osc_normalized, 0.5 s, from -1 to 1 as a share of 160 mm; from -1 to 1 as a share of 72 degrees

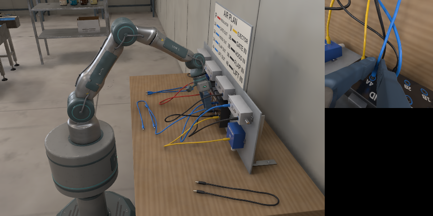R 648 65 910, 27 -30 -91, -10 93 -34, 10. Base. Camera 415 -1222 1663, 0 87 -50, 100 -1 -1

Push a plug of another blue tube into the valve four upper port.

[0.039, 0.002, 0.011, 0.000, 0.004, -0.002, 0.88, 0.000, 0.000, 0.000]
